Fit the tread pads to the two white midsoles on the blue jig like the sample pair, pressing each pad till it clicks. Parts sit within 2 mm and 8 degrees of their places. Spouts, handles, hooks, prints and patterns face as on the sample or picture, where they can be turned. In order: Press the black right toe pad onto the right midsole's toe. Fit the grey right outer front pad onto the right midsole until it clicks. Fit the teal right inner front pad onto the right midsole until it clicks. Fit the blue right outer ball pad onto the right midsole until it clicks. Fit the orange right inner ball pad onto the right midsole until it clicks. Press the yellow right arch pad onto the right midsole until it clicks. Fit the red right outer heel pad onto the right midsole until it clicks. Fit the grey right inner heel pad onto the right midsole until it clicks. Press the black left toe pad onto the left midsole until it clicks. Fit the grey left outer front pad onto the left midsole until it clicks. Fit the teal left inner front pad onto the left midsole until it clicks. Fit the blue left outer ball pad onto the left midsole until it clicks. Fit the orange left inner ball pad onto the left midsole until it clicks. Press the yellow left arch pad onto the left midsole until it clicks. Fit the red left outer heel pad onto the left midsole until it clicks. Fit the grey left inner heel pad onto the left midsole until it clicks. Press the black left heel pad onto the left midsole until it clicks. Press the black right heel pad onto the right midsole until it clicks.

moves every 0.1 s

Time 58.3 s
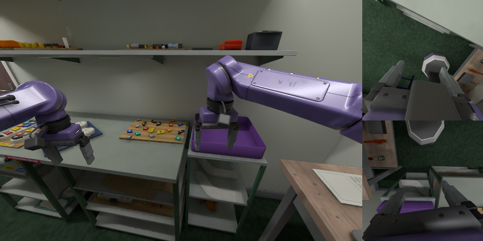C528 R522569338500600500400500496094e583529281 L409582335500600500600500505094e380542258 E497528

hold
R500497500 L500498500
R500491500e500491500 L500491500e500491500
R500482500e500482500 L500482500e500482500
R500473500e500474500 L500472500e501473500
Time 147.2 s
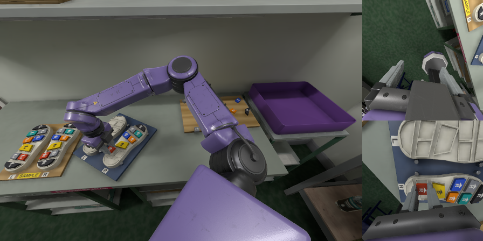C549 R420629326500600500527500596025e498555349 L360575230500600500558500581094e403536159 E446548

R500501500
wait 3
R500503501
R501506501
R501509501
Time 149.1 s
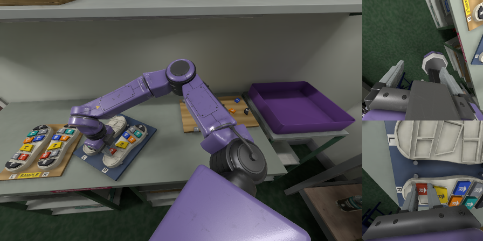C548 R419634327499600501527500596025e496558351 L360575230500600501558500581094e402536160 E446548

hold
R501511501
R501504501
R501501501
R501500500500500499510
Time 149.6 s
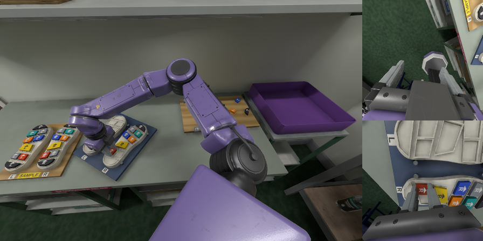C549 R420634326499600500527500596025e498557350 L360575230500600501558500581094e402536160 E446548

R501500500500500499506
hold
hold
R500499500
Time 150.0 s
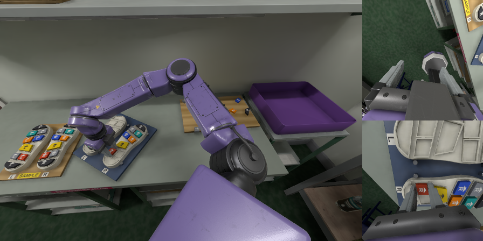C549 R420634326500600500527500596031e498557350 L360575230500600500558500581094e403535159 E446548

R500495500
R501490501
R504482504500499500500
R509476509500497500500
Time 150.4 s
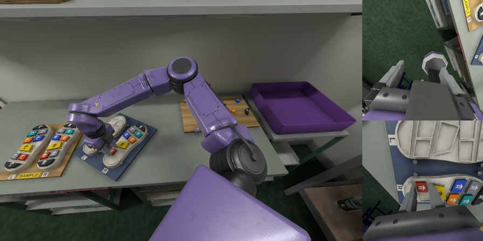C549 R421630326500600500527500596031e498556350 L360575230500600500558500581094e403536159 E446548

R520478522500493500500
R532484537500488500509
R545493552500484500500
R553497561500481499500
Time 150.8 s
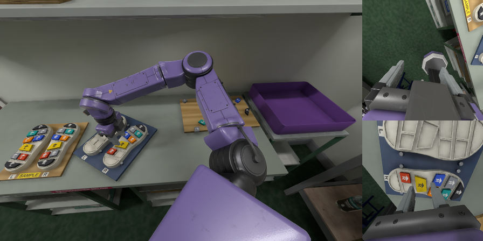C549 R429625336499600501516500599040e510553353 L360576230500600501558499581094e403536159 E446548

R557500566500479499500
R559500567500478499500
R559500567500478499500
R559500567500478499500
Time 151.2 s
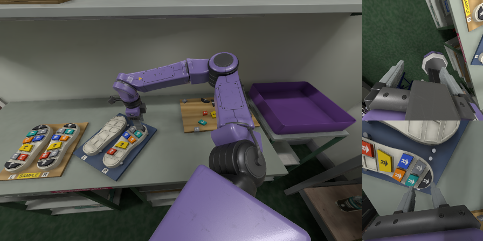C549 R447625357499600500493500600040e530556356 L360575230500600501558500581094e403536159 E446548

R560501567500478499500
R560501568500478500500
R560501568500478500500
R560500568501479499500
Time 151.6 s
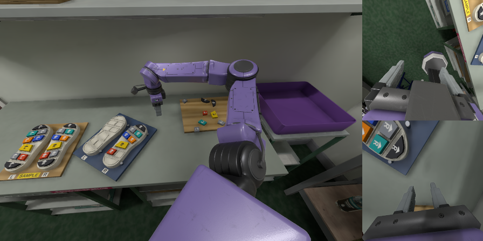C549 R468625381499600499466500594040e547561355 L360575230500600501558500581094e403536159 E446548

R560500568501479499500
R559500568501479499500
R558501567501479499500
R556502564501479499500
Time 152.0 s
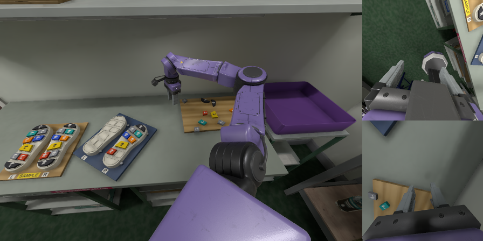C549 R487625403499600500445500583040e555565354 L360575230500600501558500581094e403536159 E446548

R550507558501482499500
R543514549501485499500
R532519536501489499500
R521521525501492499500
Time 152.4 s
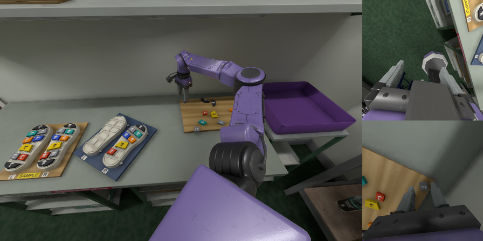C549 R500630418499600500432500573040e555566354 L360575230500600500558500581094e403536159 E446548

R512519514
R505515507
R502510502
hold
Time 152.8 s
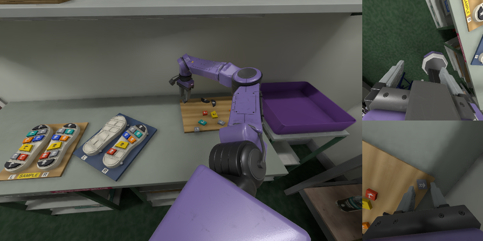C549 R502634420500600500430500571040e553567355 L360575230500600500558500581094e403536159 E446548

R500503500
hold
hold
hold
R501503500
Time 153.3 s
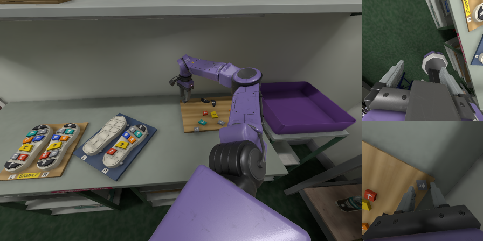C549 R502635420500600500430500571040e553567355 L360575230500600500558500581094e403536159 E446548

R501507499
R501512499
R501514499
R500513500
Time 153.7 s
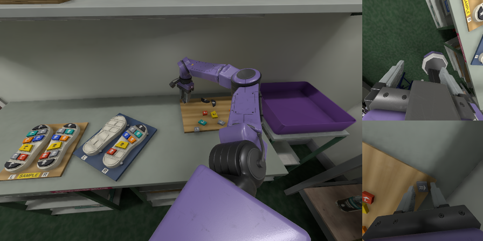C549 R503639420500600500430500571040e553567355 L360575230500600500558500581094e403536159 E446548

R500509500500500500491
hold
hold
hold
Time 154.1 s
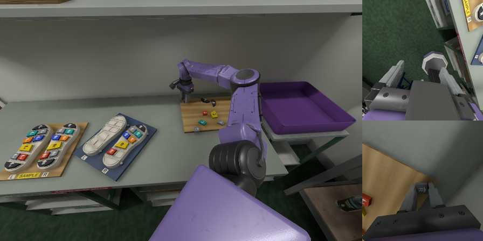C549 R503640420500600500430500571031e553568355 L360575230500600500558500581094e403536159 E446548

R500500500500500500469
hold
hold
R500497500
R500491499
